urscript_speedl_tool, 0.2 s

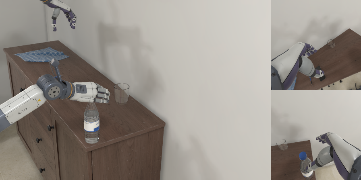R -151 633 1214, 12 71 69, 97 -22 5, 96, tips 15 -12 123, 21 106 124, 4 106 125, -13 107 122, -28 104 102. L -312 461 1551, 0 100 0, -85 0 -53, 73, tips 15 -5 125, 21 -93 126, 4 -94 125, -12 -94 121, -28 -96 107. Camera 882, 1 44 90, 100 -3 0

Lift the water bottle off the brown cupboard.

speedl(in_tool([-0.075, -0.048, 0.058, -0.32, 0.57, 0.27]), a=5) # right
rq_move(0) # right
set_thumb([0.000, 0.000, 0.000]) # right
set_index([0.000, 0.000, 0.000]) # right
set_middle([0.000, 0.000, 0.000]) # right
set_ring([0.000, 0.000, 0.000]) # right
set_little([0.000, 0.000, 0.000]) # right
speedl(in_tool([0.014, 0.098, 0.013, 0.00, 0.00, 0.00]), a=5) # left
rq_move(68) # left
set_thumb([0.000, -0.009, -0.002]) # left
set_index([0.000, 0.002, -0.001]) # left
set_middle([0.000, 0.012, 0.000]) # left
set_ring([0.000, 0.009, 0.000]) # left
set_little([0.000, 0.001, 0.003]) # left
